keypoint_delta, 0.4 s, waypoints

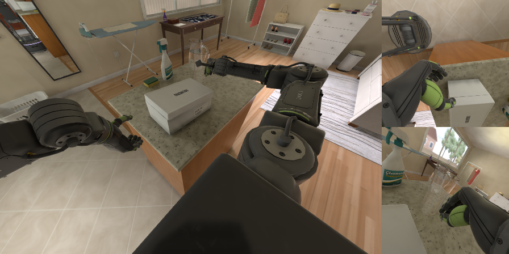R 94 383 736, -18 88 44, 6 -44 90, 0, tips 15 41 124, 21 51 126, 4 49 125, -12 51 122, -27 53 110. L -207 337 274, 16 42 89, 9 -91 41, 58, tips 15 -10 124, 21 -84 125, 4 -83 125, -12 -84 122, -27 -86 109. Camera 533, 0 77 64, 100 0 0

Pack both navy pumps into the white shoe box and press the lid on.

R493518494t501503499i500497499m500500499r500500500l500502500 L500500500499504498500496501t500501500i500500501m500501500r500500500
